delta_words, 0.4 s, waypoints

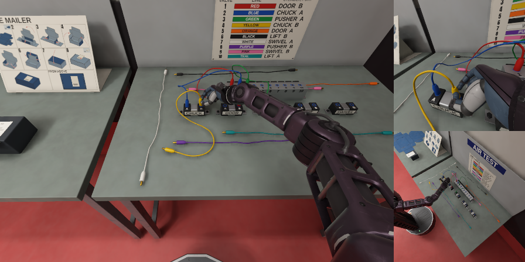R 16 478 552, -74 68 -1, -1 1 100, 4, tips 16 26 92, 16 46 92, 6 38 53, -8 36 47, -18 36 42. Base. Head 0 50. Camera 532, 0 77 64, 100 0 0

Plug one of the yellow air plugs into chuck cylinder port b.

R left 3 up 2 tipaway 0 open 6t500495500i499504500r500500500l500500500 B500500500 E501500
